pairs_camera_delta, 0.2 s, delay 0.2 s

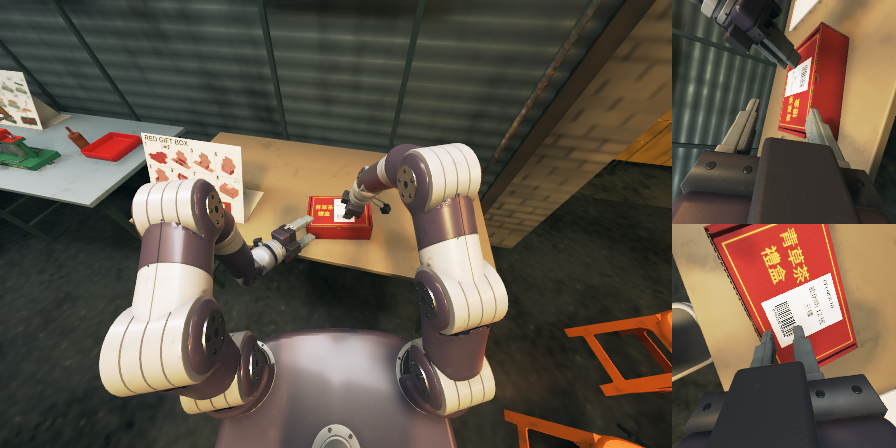R 43 -42 786, -22 32 92, 22 -91 36, 25. L -84 15 701, 62 -44 65, 0 82 57, 60. Base. Head 0 51. Camera 724, 0 -62 -78

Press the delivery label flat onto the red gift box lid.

R: position x=+70 y=+18 z=-69 grip=+28 | L: position x=+0 y=+1 z=-1 | base forward=+0 left=+0 turn_left=+0.0
